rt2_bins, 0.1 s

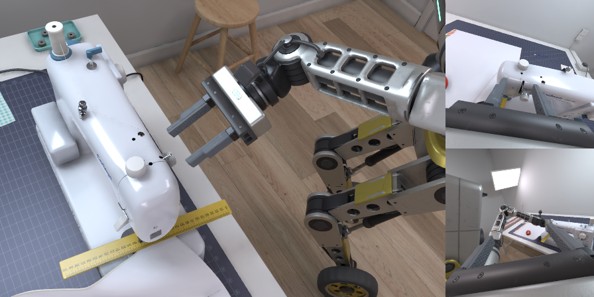R 271 -70 546, 3 100 -7, 100 -3 1, 110. L 508 445 279, 63 59 -50, 70 -71 4, 52. Camera 411 824 787, 6 -60 -79, -97 -23 10

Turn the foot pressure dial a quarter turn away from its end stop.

0 128 128 128 128 128 128 0 138 135 132 130 128 135 135
